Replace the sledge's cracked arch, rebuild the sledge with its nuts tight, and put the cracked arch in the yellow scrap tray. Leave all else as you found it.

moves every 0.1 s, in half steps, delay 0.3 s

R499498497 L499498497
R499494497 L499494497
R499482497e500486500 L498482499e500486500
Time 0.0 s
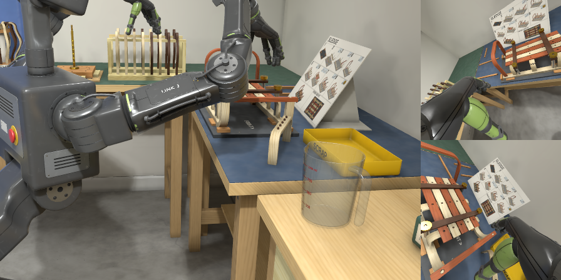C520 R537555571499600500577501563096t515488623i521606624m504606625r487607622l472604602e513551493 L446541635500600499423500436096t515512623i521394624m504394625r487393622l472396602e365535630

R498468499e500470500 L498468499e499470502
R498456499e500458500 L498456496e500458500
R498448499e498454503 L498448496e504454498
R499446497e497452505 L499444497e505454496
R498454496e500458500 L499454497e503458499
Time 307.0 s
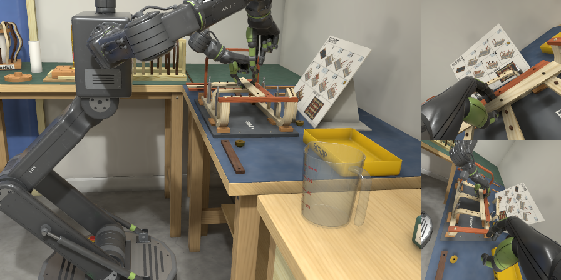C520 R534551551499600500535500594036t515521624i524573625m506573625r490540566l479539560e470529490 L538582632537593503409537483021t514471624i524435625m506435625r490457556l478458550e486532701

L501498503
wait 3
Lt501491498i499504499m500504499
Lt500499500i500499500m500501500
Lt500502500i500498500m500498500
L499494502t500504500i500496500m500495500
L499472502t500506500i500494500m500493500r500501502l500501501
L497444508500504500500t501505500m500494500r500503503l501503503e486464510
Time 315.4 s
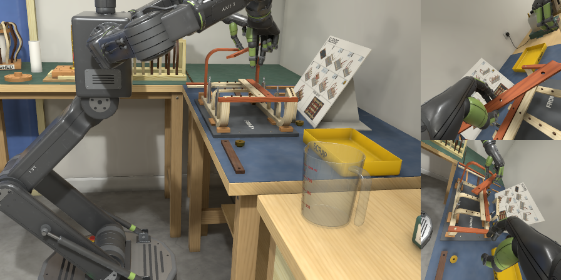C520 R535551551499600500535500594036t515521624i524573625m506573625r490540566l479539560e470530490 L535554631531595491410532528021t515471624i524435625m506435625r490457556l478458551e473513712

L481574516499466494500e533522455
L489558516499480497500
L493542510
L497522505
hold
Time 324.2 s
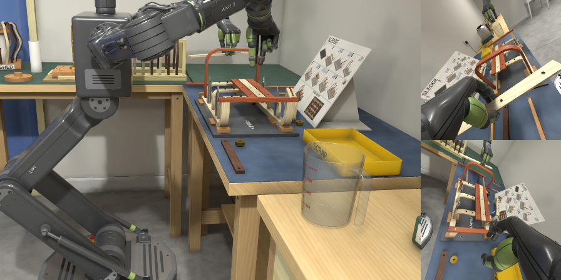C520 R534551552499600500535501594036t515521624i524573625m506573625r490540566l479539560e470530490 L520561702507599488448514584021t515472624i524436625m507436626r490458556l478459551e436534743

L503458397492468494500e515464489
L504472391492466494500
L505482387495464494500
L505490387495464494500
L507494388495464494500e556434451
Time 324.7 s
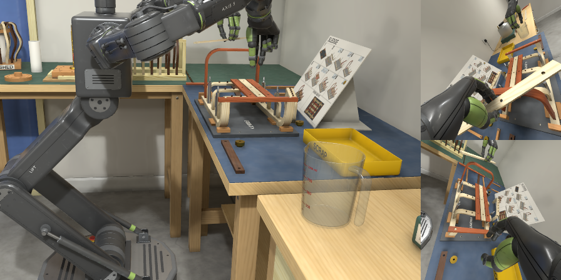C520 R534550552499600500535500594036t515521624i524573625m506573625r490540566l479539560e470530490 L521547678515598485430521568021t515472624i524436625m507436626r490458556l478459551e438528741

L505498390495464494500e564430435
L504504391496462492500e571430418
L504512396497460491500
L502534409497456491500
L497560430497452491500
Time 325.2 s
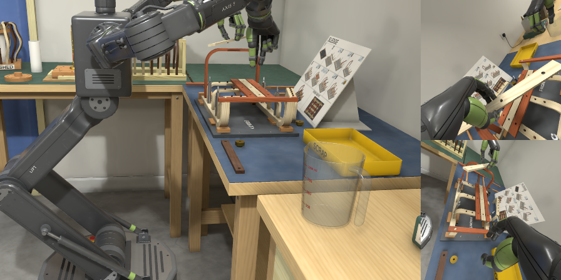C520 R534551551499600500535501594036t515521624i524573625m506573625r490540566l479539560e470530490 L524545644527596489412529537021t515472624i524436625m507436626r490458556l478459551e456507724

L494582462497452491500e571490393
L490594490498456492500e563510408
L488588511499466494500e550526437
L488580518498478496500e540534459
L493560514499488497500e529530476
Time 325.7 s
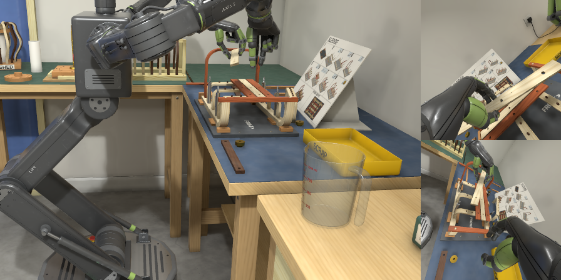C520 R534551551499600500535500594036t515521624i524573625m506573625r490540566l479539560e470530490 L524558626536593500407536502021t515472624i524436625m507436626r490458556l478459551e472501700

L495542507e520522485
L498520503
hold
hold
hold
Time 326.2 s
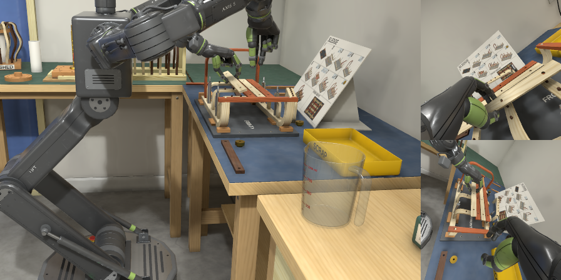C520 R534551551499600500535500594036t515521624i524573625m506573625r490540566l479539560e470530490 L523578629539592506410540485021t515472624i524436625m507436626r490458556l478459551e482508690

hold
hold
L498498503
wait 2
L496498502
hold
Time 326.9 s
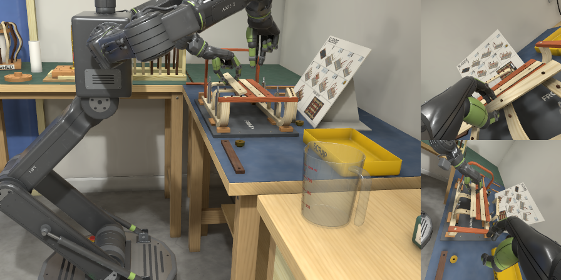C520 R534551551499600500535500594036t515521624i524573625m506573625r490540566l479539560e470530490 L523578629539592506409540485021t515472624i524436625m507436626r490458556l478459551e482508690

hold
L499500502498500503500
L499502502497500505500
L498506503
L498508503496502502500
L499508502
L499508502
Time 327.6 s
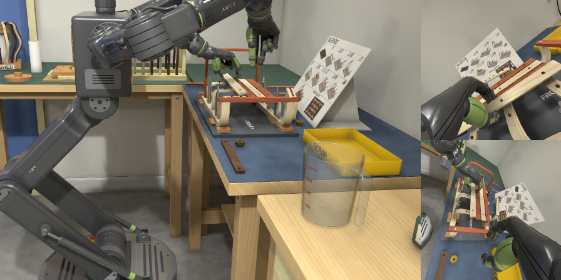C520 R534551551499600500535500594036t515521624i524573625m506573625r490540566l479539560e470530490 L523578629537593505409537484021t515472624i524436625m507436626r490458556l478459551e482509691

L499506502
L499504502
hold
L499500502
L501500503
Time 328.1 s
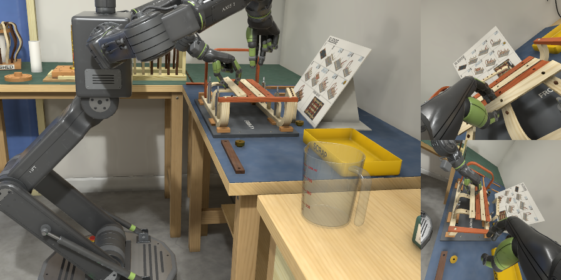C520 R534551551499600500535500594036t515521624i524573625m506573625r490540566l479539560e470530490 L523581629536593504408536485021t515472624i524436625m507436626r490458556l478459551e483511692

L501500506
L501498503
hold
L500498500
hold
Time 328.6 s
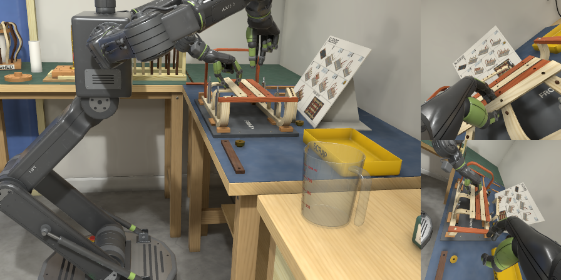C520 R534551551499600500535500594036t515521624i524573625m506573625r490540566l479539560e470530490 L524582629536593504408536485021t515472624i524436625m507436626r490458556l478459551e483511692

hold
L499498502500498500500t501485496i499507498m499507497r500499500
Lt500495499i500502499m500503499r500499500
Lt500501500i500499500m500499500r500501500
L498494503t500503500i500497500m500497500r500501500
L498474503500502500500t500504500i500495500m500495500
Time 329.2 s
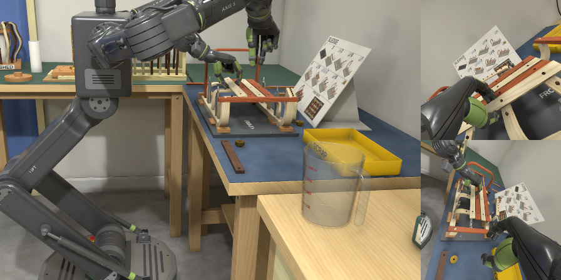C520 R534551551499600500535500594036t515521624i524573625m506573625r490540566l479539560e470530490 L524581629536593504408536484022t515473625i524436625m507436626r490457556l478459551e483511692

L498448506t500507500i500493500m500491500r500500503l500501501e475468515
L497426522500508500500t500504500m500494500r500501504l501502506e455458544
L495414543501516503500t500501500i499497500r500501507e434462578
L496414565499522504500l500501502e415478606
L496418580498528506500r500500504l500500502e402500617
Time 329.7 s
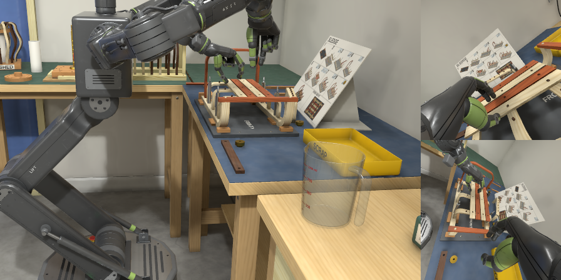C520 R535551551499600500535500594036t515521624i524573625m506573625r490540566l479539560e470530490 L524572631536593503408536487037t515480625i524429625m507428626r490459559l478460554e478505697

L495426589500532507500e395518615
L495434591500532507500r500500502
L496446597503534507500l501500502
L496460601503536507500
L495488603503536507500
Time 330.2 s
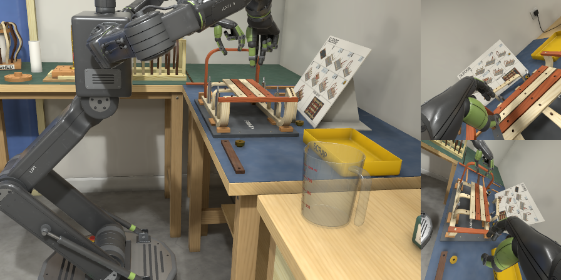C520 R534550552499600500535500594036t515521624i524573625m506573625r490540566l479539560e470529490 L523553649531595496405531508037t515479625i523428625m507427626r490459565l478461558e457504721

L494514605503536507500
L495534603504536505500
L496546597505536506500e460552523
L495556591505536506500e470542516
L496560587507536505500e483536510
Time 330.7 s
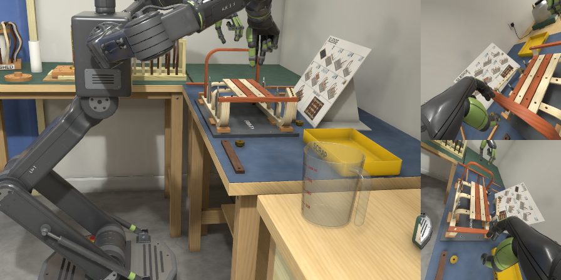C520 R534551551499600500535500594036t515521624i524573625m506573625r490540566l479539560e470530490 L522549677521597488411524539037t515479625i523428625m507427626r490459566l479461560e435521740

L496564587507536505500
L496562587507536505500
L496562584507536505500
L497564583508538503500
L497564585508538503500
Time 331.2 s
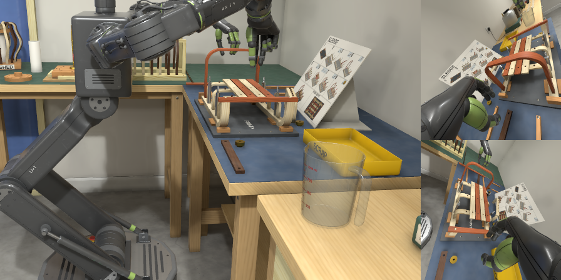C520 R534550552499600500535500594036t515521624i524573625m506573625r490540566l479539560e470530490 L521566702512598487428518567037t515479625i523428625m507427626r490459566l479461560e428533744

L497562585508536503500e543506491
L496562584508534503500e550506488
L496562584508534503500e560514483
L497562583507534500500e571520478
L497558578507534500500e578526468
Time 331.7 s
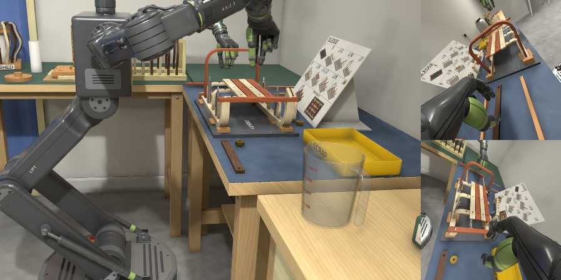C520 R534551552499600500535501594036t515521624i524573625m506573625r490540566l479539560e470530490 L520583725504599489454511588037t515479625i523428625m507427626r490459566l479461560e436537743

L497546564507526500500e576524467
L498532542506518502500
L497514522504510501500
hold
hold
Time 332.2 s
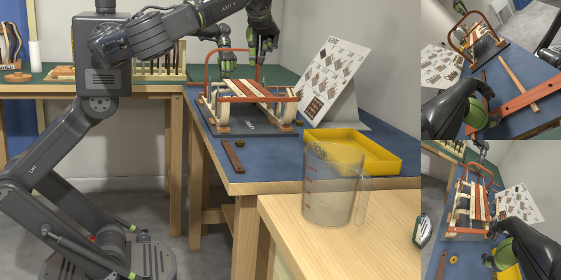C520 R535550552499600500535501594036t515521624i524573625m506573625r490540566l479539560e470530490 L519599745501600493481507598037t515479625i523428625m507427626r490459566l479461560e454543737

hold
hold
hold
L499498497
hold
L499496497
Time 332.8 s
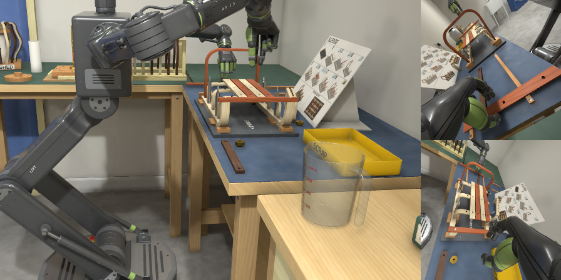C520 R534550552499600500535500594036t515521624i524573625m506573625r490540566l479539560e470530490 L519600747500600494484505599037t515479625i523428625m507427626r490459566l479461560e458545734

hold
hold
hold
L498508499500502500500
L499518497500504500500
L498520496
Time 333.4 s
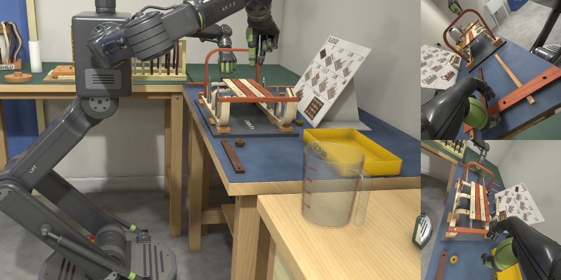C520 R534550552499600500535500594036t515521624i524573625m506573625r490540566l479539560e470530490 L520600746500600495484505598037t515479625i523428625m507427626r490459566l479461560e458545734

L498518499
L497510501
hold
hold
hold
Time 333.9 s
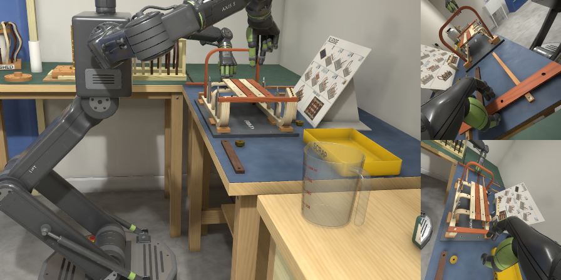C520 R534551552499600500535500594036t515521624i524573625m506573625r490540566l479539560e470530490 L520604746500600494485505599037t515479625i523428625m507427626r490459566l479461560e460547733

hold
Lt500487500i500512500m500513500
hold
Lt500488500i500512500m500512500
Lt501494498i500501499m499502498
Lt502486495i499503498m499504496r500500497l500500498
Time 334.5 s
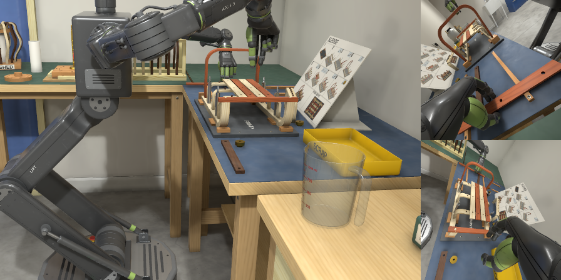C520 R534550552499600500535500594036t515521624i524573625m506573625r490540566l479539560e470530490 L520605746500600494485505599023t515473625i524435626m507435627r490459566l479461560e460547733

Lt502479492i498507496m499507494
Lt502481494m500509496r500500497l501500497
L498494499t502481494i499511497m500511496r500500497
L498478499l501499498
L498456496r500500497l500500498
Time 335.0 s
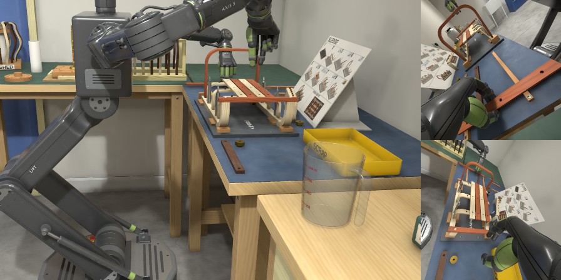C520 R534550552499600500535500594036t515521624i524573625m506573625r490540566l479539560e470530490 L520605746500600494485505599021t515471624i523435625m506435625r490460563l479461557e460547733

L496432481498496499500
L496412463497490498500i498510497r500499497l500500498
L495412441496482499500e434456530
L493418422494476498500r500499498l500499498e429460529
L492426412492474497500
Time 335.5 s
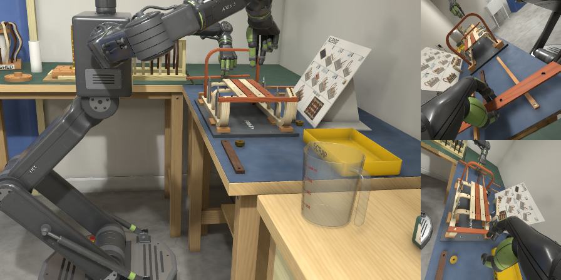C520 R534550552499600500535501594036t515521624i524573625m506573625r490540566l479539560e470530490 L520591742501600494482507598021t515471624i524435625m507435625r490459559l479460554e453541737

L494430406492472497500m499510497r500499498l500499498
L494432406492472497500
L494432406492472497500
L493434408492472497500
L492434405492472497500e474482502
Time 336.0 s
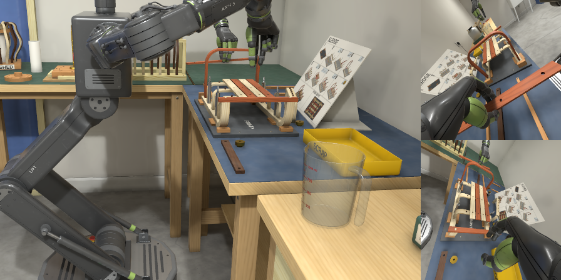C520 R534550552499600500535500594036t515521624i524573625m506573625r490540566l479539560e470530490 L519571719505599489459512590021t515471624i524435625m507435626r490458556l478459551e436534743

L492436402492470497500
L492438402493470495500
L491444399493470495500
L493452398493470495500
L498464394493470495500e517456485
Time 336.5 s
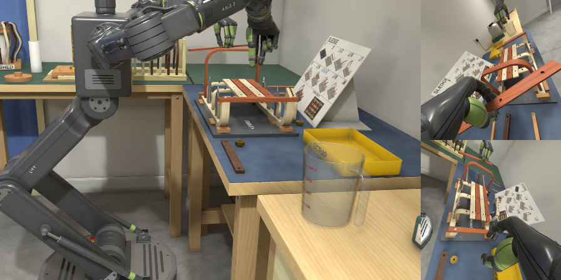C520 R534550552499600500535500594036t515521624i524573625m506573625r490540566l479539560e470530490 L517554693512598486437518575021t515471624i524435625m507435626r490458556l478459551e430530743

L500474391495468494500e525442478
L501484389495468494500e536434469
L501488389495468494500
L501492389495466494500
L501496389495464494500
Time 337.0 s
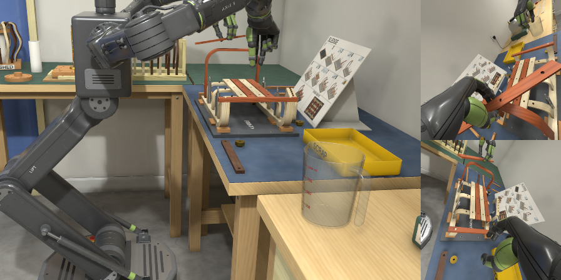C520 R534550551499600500535500594036t515521624i524573625m506573625r490540566l479539560e470530490 L518546664522597487419525553021t515471624i524435625m507435626r490458556l478459551e436516738

L500502391496464492500
L500512393496462492500e573422383
L496536410496458492500
L492560431497456491500
L487582462497456491500t501481494m499510496r499499500l500499500
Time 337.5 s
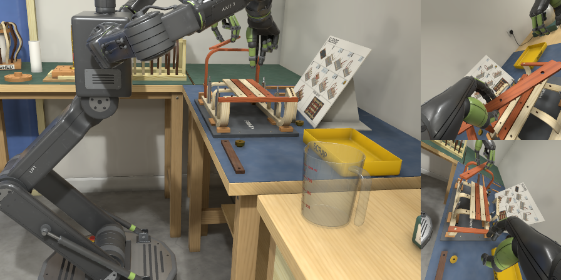C520 R534551551499600500535501594036t515521624i524573625m506573625r490540566l479539560e470530490 L519546634531595493408532524021t515471624i524435625m507435626r490458556l478459551e454495715

L484596491498458492500e565506392
L483590510499470494500e553520420
L486578517499480497500
L493560514e542540478
L495542507500496500500e538546494
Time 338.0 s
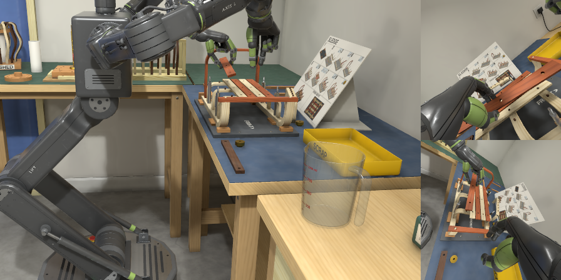C520 R535551551499600500535500594036t515521624i524573625m506573625r490540566l479539560e470530490 L516568625539592504409539490021t515471624i524435625m507435626r490457556l478458551e472492685

L498520503e522530500
Le507510500
hold
hold
hold
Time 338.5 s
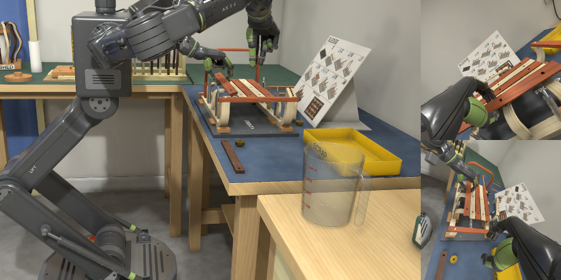C520 R535551551499600500535500594036t515521624i524573625m506573625r490540566l479539560e470530490 L516578627539592506409540485021t515471624i524435625m507435626r490457556l478458551e480500683

hold
L498498503
L497498505
hold
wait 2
L499500502498500499500
